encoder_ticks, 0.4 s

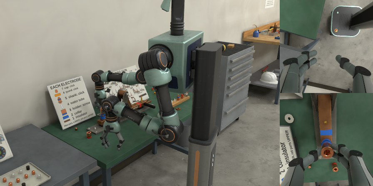R joints 43 -8 46 -7 -91 -159, 614 -163 128, -4 -2 -100, -97 26 3, 19, tips 0 -19 145, 12 19 147, -12 17 146. L joints -21 -3 130 -3 -110 -3, 293 230 147, 0 0 -100, -100 1 0, 48, tips 0 33 145, 12 -32 146, -12 -32 146. Torso joints 825. Base. Camera -408 1339 940, 41 -84 -36, -90 -44 -1
2534,1955,2566,1968,1017,235,19,0,-19,145,12,19,147,-12,17,146,1812,2015,3531,2016,801,2018,48,0,33,145,12,-32,146,-12,-32,146,825,0,0,2048

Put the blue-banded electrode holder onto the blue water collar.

2537,1957,2553,1969,1027,236,5,0,1,136,12,0,139,-12,2,141,1812,2014,3530,2015,801,2018,48,0,33,145,12,-32,146,-12,-32,146,825,0,0,2048
